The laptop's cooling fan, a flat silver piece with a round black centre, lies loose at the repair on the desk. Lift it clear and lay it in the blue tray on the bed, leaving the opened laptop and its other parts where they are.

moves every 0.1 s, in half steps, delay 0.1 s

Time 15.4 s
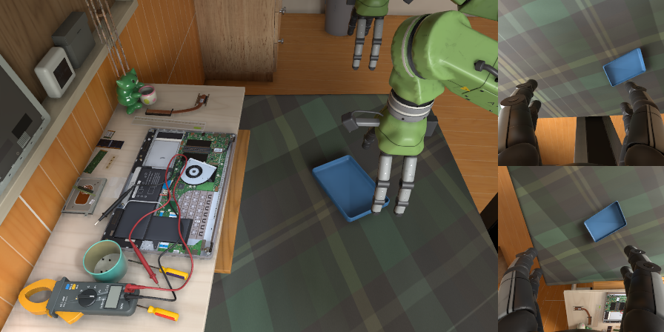C549 R563619450500600500490500400126t518426647i518574647m482574647r482426647e632584428 L555625356500600500510500600126t518574647i518426647m482426647r482574647e625578328

R502498499 L502500499
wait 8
R499500498 L503498500
R486498491500500503500t500506500i500494500m500494500r500506500
R469498479501502504500t500512500i500489500m500489500r500511500e483504504 L506498500
R450496467502504509500i500489500m500489500r500511500e477500501 L510500499
R436496457503504513500t500509499i500489499m500489499r500511499e470502499 L513500497
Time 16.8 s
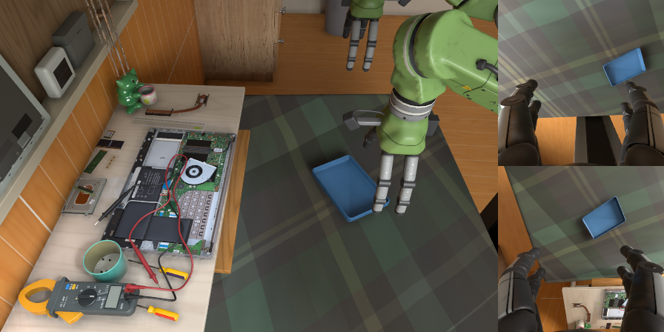C549 R558619447498600501489500401114t518435647i518565647m482565647r482435647e629585428 L556625356500600500510500600126t518574647i518426647m482426647r482574647e626578328

R425494451504506517500t500506500i500489500m500489500r500511500 L516500497
R419494446506508519500t500505500i500489500m500489500r500511500 L517498498
R416494446506508522500t500506500i500489500m500489500r500511500 L520498499
R416494446505508524500t500507500i500496500m500496500r500504500 L520498499
R416492443504510526500t500508500i500496500m500496500r500504500 L521500497
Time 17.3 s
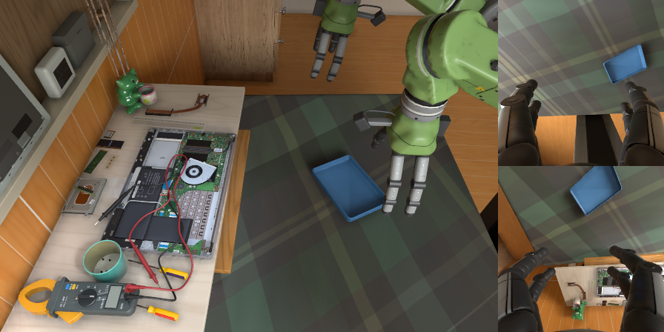C549 R539619435485599506484503401091t518444647i518551647m482551647r482449647e618588427 L560625356500600500510500600126t518574647i518426647m482426647r482574647e629578327

R417492445505510527500t500501500 L519500497
R417494445507510529500t500505500i500485499m500485499r500515499 L519500497
R417494445507510529500t500499500i500498500m500498500r500502500 L516500500
R416494446507510529500t500502500i500499500m500499500r500501500 L513500499
R416494446507510529500t500502500i500506500m500506500r500494500 L509500498
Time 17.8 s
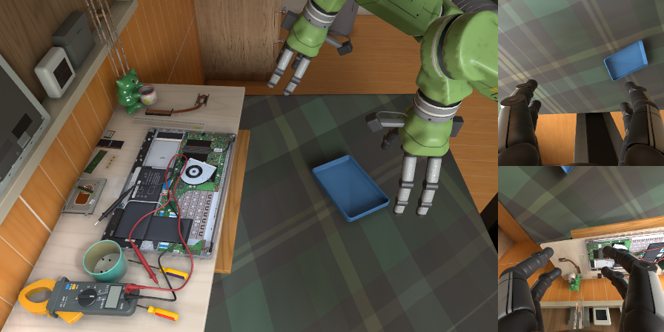C549 R513617419462591515472504404075t518451647i518542647m482542647r482458647e607592422 L564625355500600500510500600126t518574647i518426647m482426647r482574647e633578325

R417494445505510527500
R417494445505510527500
R416494446505508527500 L503498500
R416496446505506524500
R420496448504506520500
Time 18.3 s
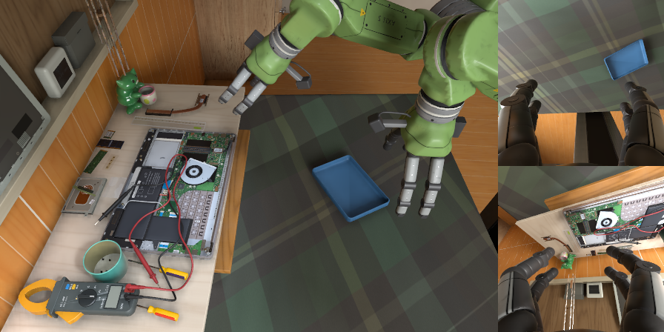C549 R489616405444579524463503407077t518453647i518546646m482546646r482454646e595589413 L565625355500600500510500600126t518574647i518426647m482426647r482574647e634578324

R425494451503506519500
R435494459503504516500
R447494467503502513500
R459496475502502509500
R469496482501502507500
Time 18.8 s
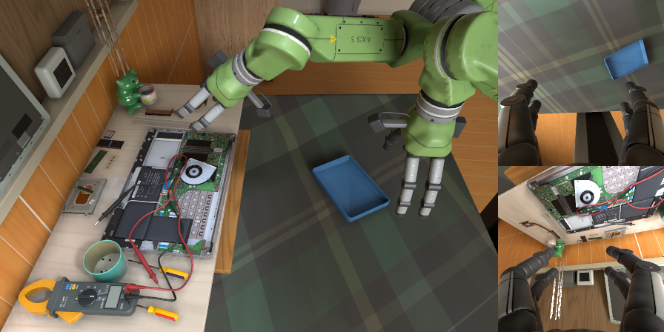C549 R471615393436571530458501409077t518453647i518546646m482546646r482454646e583581404 L565625355500600500510500600126t518574647i518426647m482426647r482574647e634578324

R484496490
hold
hold
hold
hold
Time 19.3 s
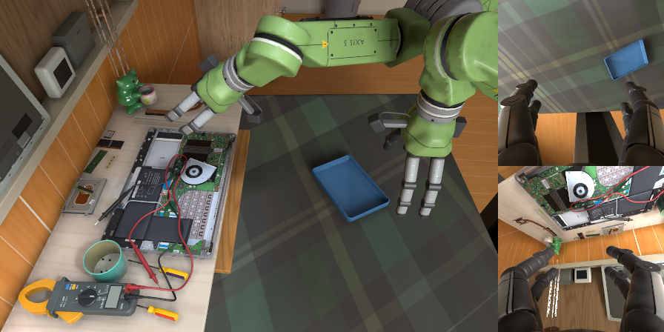C549 R467615391435569531458500409077t518453647i518546646m482546646r482454646e579577402 L565625355500600500510500600126t518574647i518426647m482426647r482574647e634578324

L501500502
R503498503
L503500503
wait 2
L503498500
hold
R501502502 L501502502
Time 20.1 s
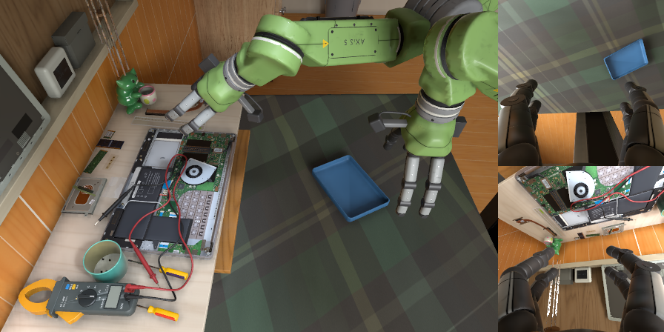C549 R468615391435569531458500409077t518453647i518546646m482546646r482454646e579578402 L565625355500600500510500600126t518574647i518426647m482426647r482574647e634578324

R501512502e498506501 L501512502e498512501
R501526502e498522501 L503528500e500526500
R501540502e500536500 L501540502e500538500
R503548500e500540500 L501548502e500544500
R503542500e500538500 L501544502e500542500
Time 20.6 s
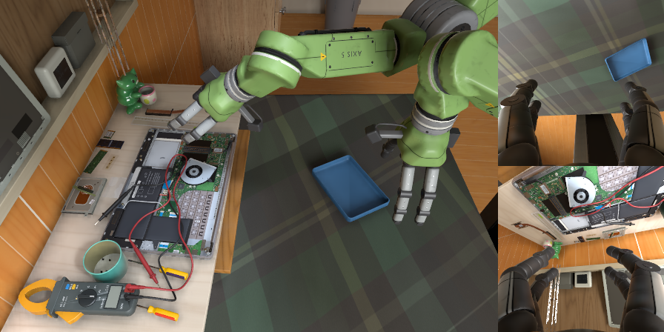C549 R467620391435569531458500409077t518453647i518546646m482546646r482454646e579582402 L565631355500600500510500600126t518574647i518426647m482426647r482574647e634583324

R503538500e500538500 L503538500e500540500
R503536503e498538501 L503536500e500540500
R503534503e498536501 L501534502e498538501
R501534502e498536501 L501536502e498536501
R501534502e497536500 L501536502e498536501
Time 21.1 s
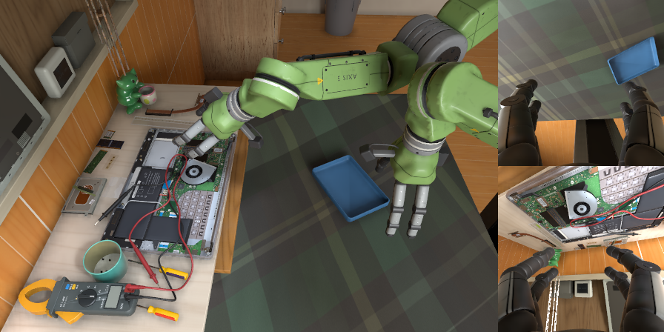C549 R468632392435569531458500409077t518453647i518546646m482546646r482454646e580592403 L565643355500600500510500600126t518574647i518426647m482426647r482574647e635594324

R503536500e499536498 L501536502e498538501
R503534500e500536500 L501534502e498536501
R503534500e498536501 L503534500e500536500
R501532502e497536500 L503532500e500536500
R501522502e497534500 L501522502e498532501
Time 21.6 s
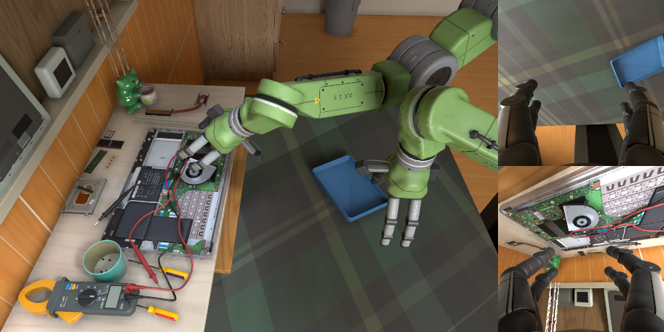C549 R468642391435569531458500409077t518453647i518546646m482546646r482454646e580602402 L565653355500600500510500600126t518574647i518426647m482426647r482574647e635604324

R501508502
hold
L503500500
hold
hold
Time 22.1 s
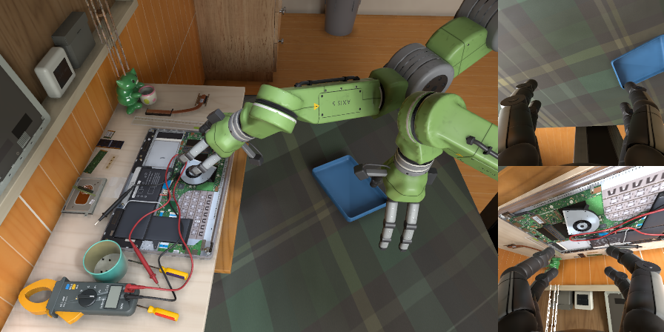C549 R468644392435569531458500409077t518453647i518546646m482546646r482454646e579607402 L565655355500600500510500600126t518574647i518426647m482426647r482574647e634608324

R493510504
R484520506
R477532507
R475540508500502500500
R480544507
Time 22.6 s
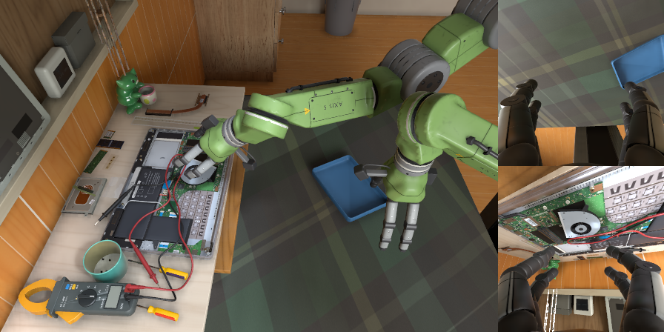C549 R463650393435569531457501410077t518453647i518546646m482546646r482454646e577604402 L565655355500600500510500600126t518574647i518426647m482426647r482574647e634608324

R485544507
R491540505
R497532503
R500522500
R503516500
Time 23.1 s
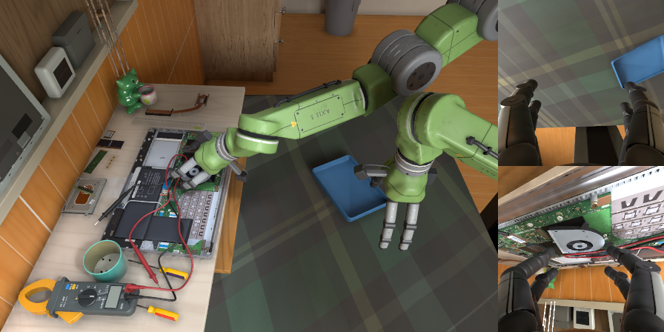C549 R460661394435569532457501410077t518453647i518546646m482546646r482454646e571599401 L565655355500600500510500600126t518574647i518426647m482426647r482574647e635608324

R503508500
hold
hold
Rt500503499i500496496m500497499r500503499
Rt500508493i500490489m500491492r500509492
R504506502t500512488i500486485m500488486r500512486
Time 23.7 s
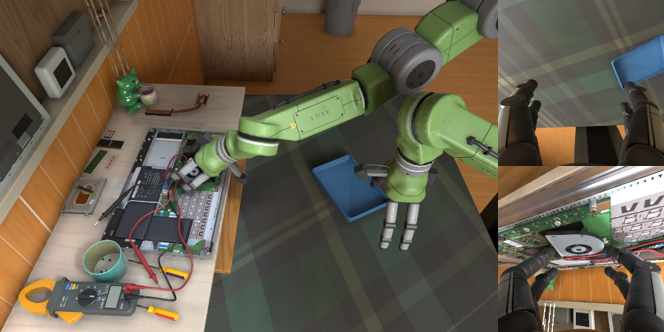C549 R460662393435569531457500410076t518453647i518545646m482546646r482454646e570598401 L566655355500600500510500600126t518574647i518426647m482426647r482574647e634608324

Rt500514486i500489488m500488486r500512486
Rt500514494i500495502m500495502r500505502
Rt500507504i500495505m500498507r500502507
Rt501504505i500489499m500495502r500505502 L501498502
R503502503t501504499i500485493m500492496r500508496
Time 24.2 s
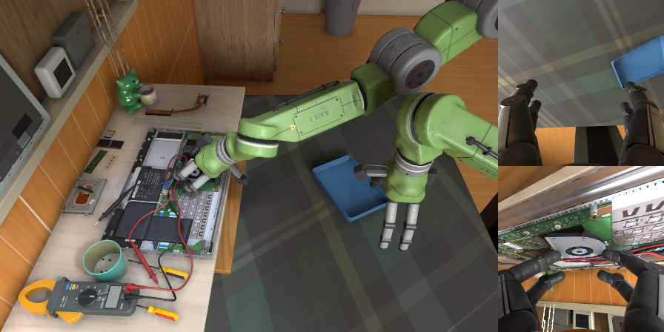C549 R460662393435569531457500410056t518466637i518538637m482533639r482467639e570597401 L565655355500600500510500600126t518574647i518426647m482426647r482574647e635608324

Rt500507496i500484492m500493495r500507495
hold
R505506503t500511496i500485495m500497498r500503498
R505506503t500512496i500484495m500497499r500503499
Ri500483495m500496499r500504499
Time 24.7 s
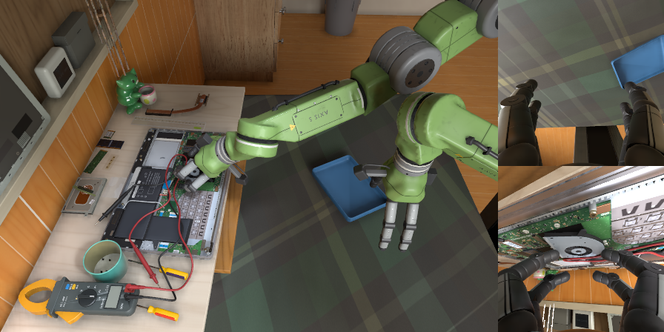C549 R460662393435569531457501410058t518462638i518536635m482525635r482475635e569597401 L565655355500600500510500600126t518574647i518426647m482426647r482574647e634608324

R503506503t500514496i500482494m500496499r500504499
R503506503t501513497i500483495m500499500r500501500
R504506502t501510498i500487496m500504501r500496501
R504508502t501508499i500490497m500508502r500492502
Rt500507499i500492498m500509502r500491502
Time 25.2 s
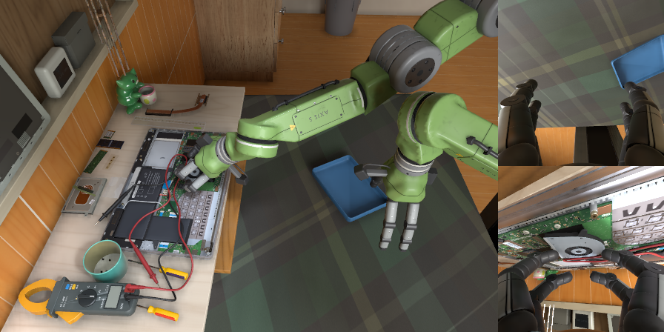C549 R460662393435569532457501410059t518461638i518536635m482522634r482478634e569596400 L565655355500600500510500600126t518574647i518426647m482426647r482574647e634608324

R505508503t500506500i500494499m500508502r500492502
R507502502t500508499i500491498m500502501r500498501
R511496501t501516497i500481494m500489497r500512497
R514492498t501520494i500473490m500480493r500520493
R516486494t500520493i500472489m500482493r500518493
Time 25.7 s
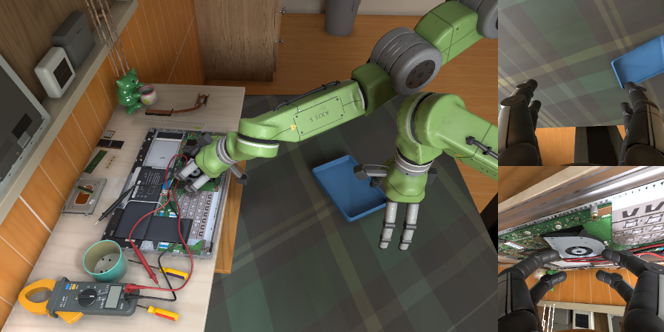C549 R460662393435569531457501410058t518462638i518537635m482528636r482472636e570598401 L565655355500600500510500600126t518574647i518426647m482426647r482574647e634608324

R518480493t500524485i500467482m500485486r500515486
R519474494t500523484i500469484m500495492r500505492
R520470493t500519487i500475488m500505498r500495498
R520468493t499516491i500478490m500512505r500488505
R514478495t499512495i500479492m500513506r500487506
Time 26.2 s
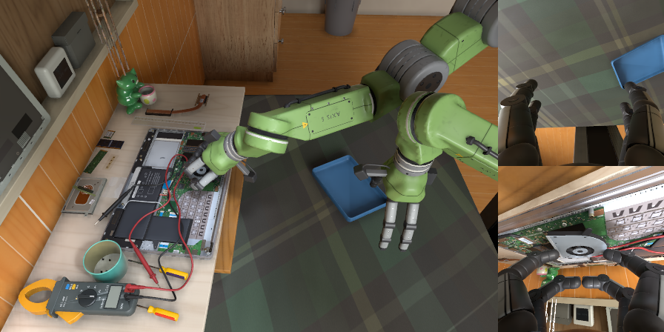C549 R465657391435569531457500410060t519463634i518539635m482510623r482491623e576605401 L565655355500600500510500600126t518574647i518426647m482426647r482574647e634608324

Rt500511496i500481493m500510504r500490504
Rt500510497i500483494m500507502r500493502
Ri500484495m500505501r500495501
R504498502i500484494
R521492506i500483494m500500499r500500499
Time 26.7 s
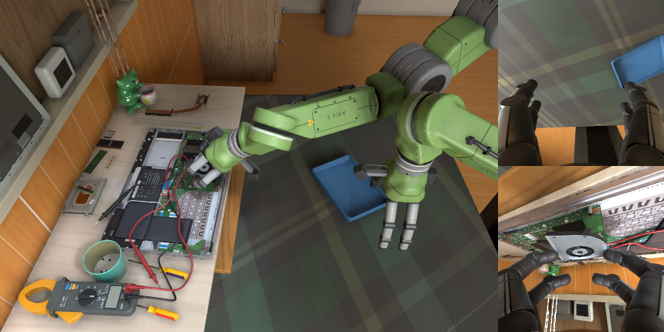C549 R466655391435569531457500410060t518462634i518538634m482524629r482476629e578606401 L565655355500600500510500600126t518574647i518426647m482426647r482574647e634608324

R542484509t500513496i500481493m500497499r500503499
R566480514500498500500t500514496i500480493m500496499r500504499
R582476518500496500500
R593478522500494500500r500501500
R599480522500492500500t500513496i500482493m500501500r500499500
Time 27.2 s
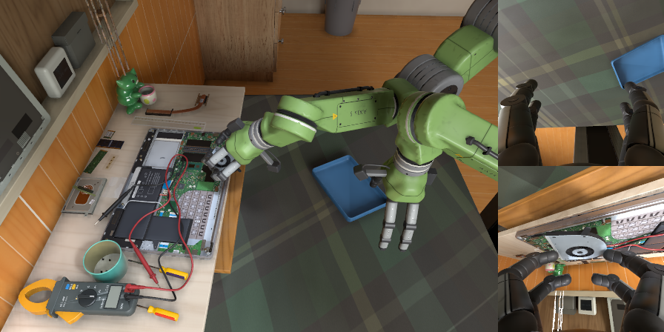C549 R479651393434569530459500409060t518462634i518538633m482522629r482478629e590616406 L565655355500600500510500600126t518574647i518426647m482426647r482574647e634608324

R603484524500490500500t500512496i500483494m500503501r500497501
R606486524500490500500t500511496i500484495m500504501r500496501
R605490523502488499500i500485495
R603496524502488499500
R605502526502488499500t500512497i500482495m500499500r500501500
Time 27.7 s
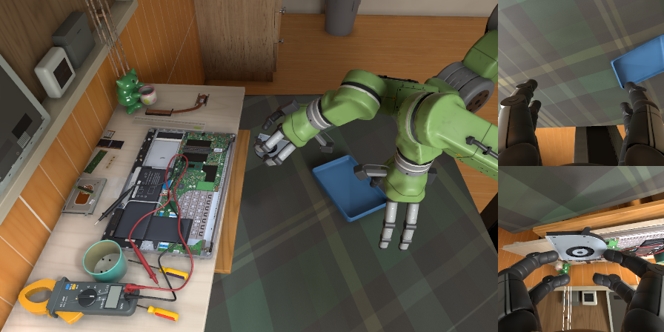C549 R507647399432569522468499405060t518462634i518539633m482525629r482475629e615627416 L565655355500600500510500600126t518574647i518426647m482426647r482574647e634608324

R605506526500486500500t500513496i500481494m500497499r500503499
R603514524500486500500i500480493m500496499r500504499
R603524524502486499500
R599534525502486499500i500481494m500499500r500501500
R595544526500486500500t500512496i500482494m500502500r500498500
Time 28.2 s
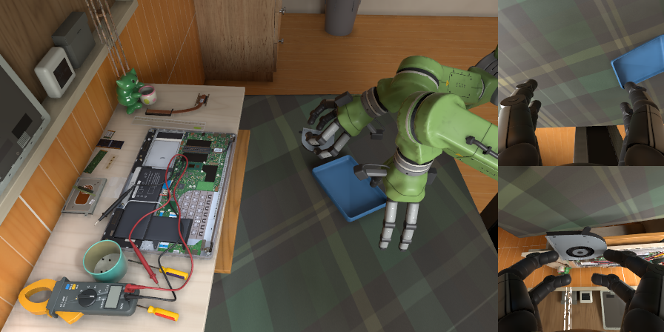C549 R534649405430570514481500402060t518462634i518539633m482522629r482478629e643630430 L565655355500600500510500600126t518574647i518426647m482426647r482574647e634608324

R588558524500488500500t500511497i500484495m500503501r500497501
R578568522500488500500i500485496m500504501r500496501
R565580520500488500500
R551588519500490500500i500483495m500501500r500499500
R537594515500492500500t501512496i500481494m500498499r500502499
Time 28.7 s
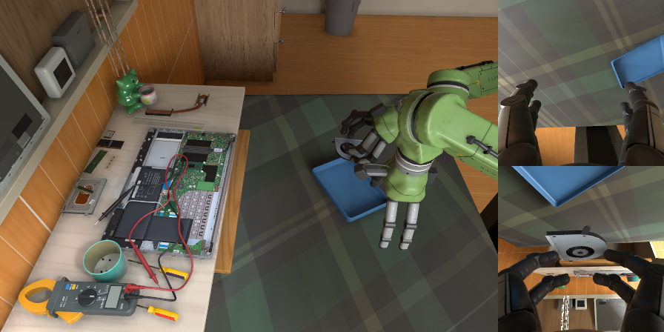C549 R556666411428570505493500400060t518462634i518539633m482525629r482475629e668623444 L566655355500600500510500600126t518574647i518426647m482426647r482574647e634608324

R526592512498494501500t501513496i500480494m500496499r500504499
R514582509t500514496i500479493m500496499r500504499
R505570506500498500500
R501556504t500513496i500480494m500499500r500501500
R500542503t500512496i500482494m500502500r500498500
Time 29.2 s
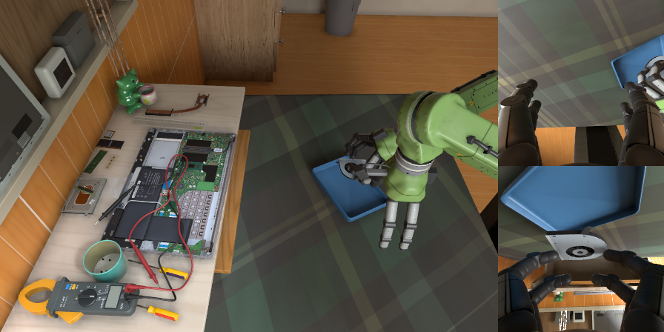C549 R562689414428569502497500400060t518462634i518539633m482522628r482478628e674623445 L565655355500600500510500600126t518574647i518426647m482426647r482574647e634608324

R501522502t500511496i500484495m500503501r500497501
R500506500m500504501r500496501
Rt500510496i500485495
Rt501511496i500483495m500501500r500499500
Rt501512496i500482494m500498499r500502499
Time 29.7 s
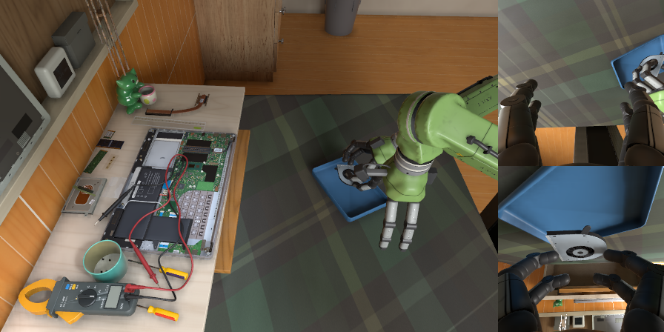C549 R562694414428569502498500400060t518462634i518539633m482525629r482475629e672624443 L565655355500600500510500600126t518574647i518426647m482426647r482574647e634608324

Rt500513496i500480494m500497499r500503499
R502500499i500480493m500496499r500504499
R500500497
Ri500481494m500499500r500501500
Rt500512496i500482494m500502500r500498500
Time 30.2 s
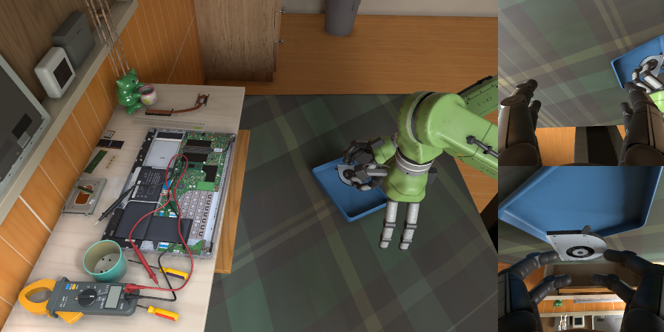C549 R562695414428569502497500400060t518462634i518539633m482522628r482478628e672624444 L565655355500600500510500600126t518574647i518426647m482426647r482574647e634608324

Rt501511496i500483495m500504501r500496501
Rt501510497i500485496
R500508500m500503501r500497501
R500522503t500511497i500482495m500499500r500501500
R501536504t500513496i500481494m500497499r500503499
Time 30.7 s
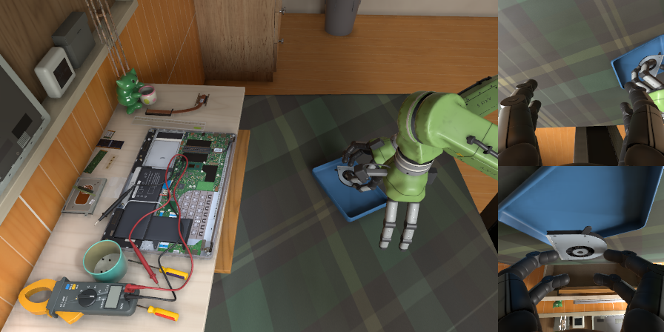C549 R562696414428569502498500400060t519462634i518539633m482525629r482475629e672624443 L565655355500600500510500600126t518574647i518426647m482426647r482574647e634608324

R501546504i500479493m500496499r500504499
R501546504
R501542502i500480494m500499500r500501500
R501534502t499512496i500482494m500501500r500499500
R500524500t499511496i500483495m500503501r500497501
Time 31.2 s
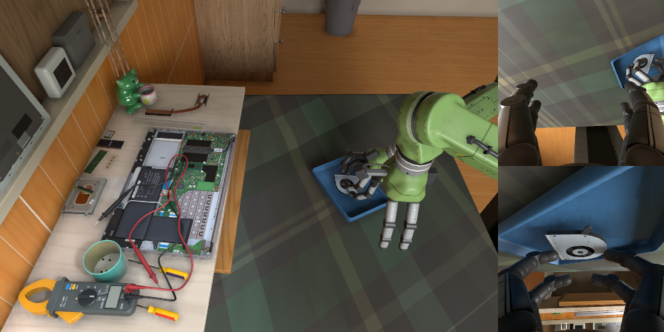C549 R562707415428569502497500400060t519462634i518539633m482522628r482478628e669626441 L565655355500600500510500600126t518574647i518426647m482426647r482574647e634608324

R503514500i500484495m500504501r500496501
Ri500485496
Ri500484495
Rt501512497i500482495m500498500r500502500
Rt501513496i500480494m500496499r500504499
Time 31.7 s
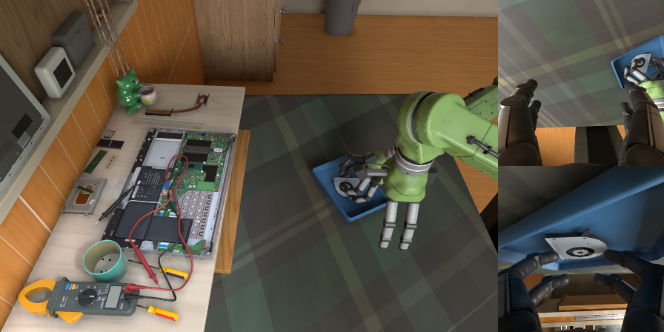C549 R562710415428569502497500400060t518462634i518539633m482525629r482475629e668627440 L565655355500600500510500600126t518574647i518426647m482426647r482574647e634608324

Rt500507498i500489497m500498499r500502499
R503496500t499500500i500500501m500502500r500498500
R504494499t499499501i500501502m500504501r500496501
R506494500t500498502i500502503m500504501r500496501
R506494500t500497503i500503504m500506500r500494500
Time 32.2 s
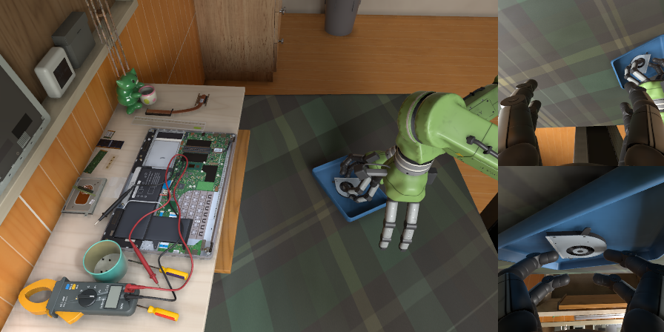C549 R563709415428570502498500400061t518462634i518539634m482525629r482475629e668627441 L565655355500600500510500600126t518574647i518426647m482426647r482574647e634608324

R506494500t500495508i500506511m500514512r500486512
R504494499t500492511i500509510m500517517r500483517
R504496499t500495509i500506508m500512514r500488514
R504498499t501498504i500501503m500508507r500492507
R503498500t501500501i500498501
